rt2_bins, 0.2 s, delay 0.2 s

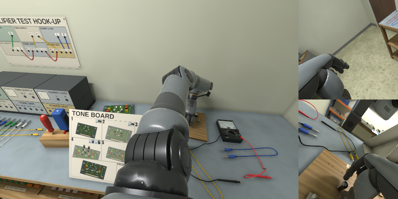R -113 -677 42, -1 5 -100, 25 97 5, 13, tips 17 26 124, 25 67 125, 6 44 75, -13 40 67. L 556 242 384, 0 0 -100, -100 0 0, 96, tips 17 13 122, 29 -106 123, 6 -107 125, -18 -107 121. Base. Head -83 35. Camera 61 -87 608, 10 -81 -58, -99 -12 0

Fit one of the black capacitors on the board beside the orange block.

0 127 128 128 128 128 128 232 128 132 128 127 124 128 128 128 128 128 128 128 128 128 128 128 128 128 0 128 128 128 128 128 128 128 128 128 128 128 128 128 128 128 128 128
